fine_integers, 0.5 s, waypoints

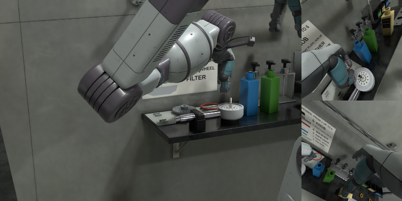R 529 -279 272, 0 0 -100, 100 0 0, 119, tips 21 -14 152, 30 130 154, 6 130 155. L 526 -48 91, 0 0 -100, -83 56 0, 3, tips 24 -41 134, 27 -75 135, 9 -54 93. Camera -813 755 532, 89 -36 -29, -38 -92 -2
52851,-27853,27195,22216,22213,-4,11900,2126,-1356,15191,2995,12958,15361,573,13026,15451,52582,-4839,9101,-14777,27704,-7,348,2418,-4068,13366,2651,-7514,13536,869,-5399,9310

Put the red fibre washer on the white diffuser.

52802,-27849,27184,22216,22215,-3,11900,2125,-1353,15192,2996,12954,15362,572,13023,15453,52559,-4785,9024,-14777,27687,-37,3215,2417,-1455,15279,2138,-10853,15495,868,-5396,9314
